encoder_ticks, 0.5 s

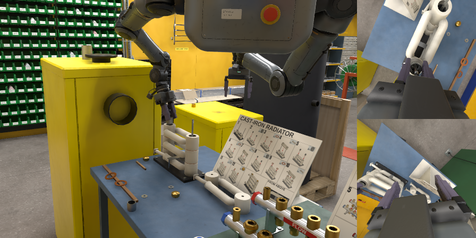R joints 30 -12 -28 79 11 -111 19, 535 6 347, 0 0 -100, 0 -100 0, 94. L joints 74 41 -108 63 -63 27 -10, 488 309 230, -23 -36 -91, -84 55 -1, 32. Torso joints 681. Base. Camera -940 15 608, 95 17 -26, 18 -98 3
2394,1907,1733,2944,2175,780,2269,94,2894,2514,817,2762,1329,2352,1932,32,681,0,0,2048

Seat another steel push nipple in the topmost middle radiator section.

2394,1907,1734,2943,2175,780,2269,94,2888,2508,815,2750,1334,2355,1927,0,681,0,0,2048
